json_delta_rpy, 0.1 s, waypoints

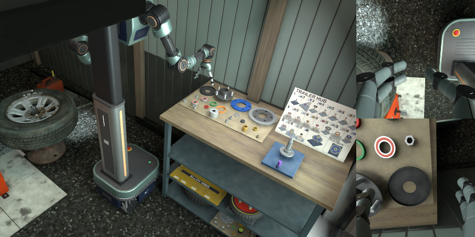R 502 -325 955, 0 0 -100, 6 100 0, 126, tips 0 -75 145, 12 74 147, -12 74 147. L 107 331 718, -2 12 -99, -8 -99 -12, 30, tips 0 24 145, 12 -23 147, -12 -23 147. Base. Camera -1110 -1217 2028, 65 44 -62, 60 -80 6

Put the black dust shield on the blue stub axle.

{"right": {"position": {"x": -0.8, "y": 0.1, "z": 0.5}, "rotation": {"roll": 0.1, "pitch": -0.2, "yaw": 0.0}, "thumb": {"thumb_x": 0.0, "thumb_y": -0.5, "thumb_z": 0.0}, "index": {"index_x": 0.0, "index_y": -0.1, "index_z": 0.1}, "middle": {"middle_x": 0.0, "middle_y": 0.7, "middle_z": -0.5}}, "left": {"position": {"x": -1.3, "y": 0.9, "z": -0.3}, "rotation": {"roll": 0.3, "pitch": 0.1, "yaw": -0.3}, "grip": 0.24, "thumb": {"thumb_x": 0.0, "thumb_y": 0.3, "thumb_z": 0.1}, "index": {"index_x": 0.0, "index_y": -0.3, "index_z": 0.1}, "middle": {"middle_x": 0.0, "middle_y": -0.3, "middle_z": 0.1}}, "base": {"forward": 48.5, "left": -13.1, "turn_left": -0.7}}
